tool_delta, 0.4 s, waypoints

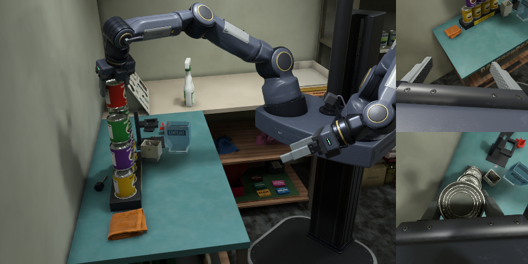R -290 407 1156, -26 89 37, 81 0 58, 67. L 218 482 841, -83 51 24, 41 24 88, 110. Base. Camera 766, -2 44 90, 100 4 0

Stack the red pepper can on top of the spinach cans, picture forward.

R497500505500500500490 L500500500500500500500 B500500500
